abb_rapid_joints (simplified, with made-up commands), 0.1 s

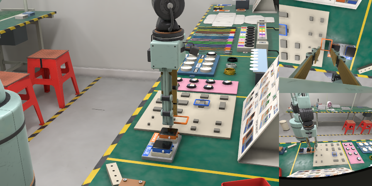R joints 67 34 131 3 15 20, 253 -524 876, 2 -1 -100, -100 0 -2, 49. Torso joints 113. Camera -788 -753 1371, 89 28 -37, 28 -96 -4
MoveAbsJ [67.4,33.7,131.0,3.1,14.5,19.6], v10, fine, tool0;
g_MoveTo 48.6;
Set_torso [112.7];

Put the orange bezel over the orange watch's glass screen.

MoveAbsJ [69.4,33.2,133.6,0.5,13.3,20.1], v300, fine, tool0;
g_MoveTo 45.6;
